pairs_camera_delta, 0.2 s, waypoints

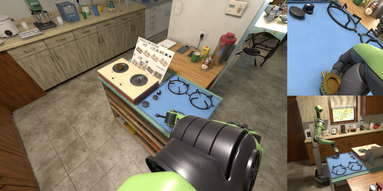R 185 173 833, 0 65 76, 49 -66 57, 35, tips 15 21 124, 23 71 126, 6 70 125, -10 41 58. Base. Head -45 50. Camera 1632, 0 -64 -77

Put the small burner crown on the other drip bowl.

position x=+0 y=+0 z=+0 rotation rx=+0.3 ry=+0.2 rz=-0.1 grip=-14 thumb thumb_x=+5 thumb_y=+37 thumb_z=-13 index index_x=-2 index_y=-20 index_z=-6 middle middle_x=+0 middle_y=-17 middle_z=-6 ring ring_x=+0 ring_y=+0 ring_z=-2 | base forward=-1 left=+0 turn_left=+0.0
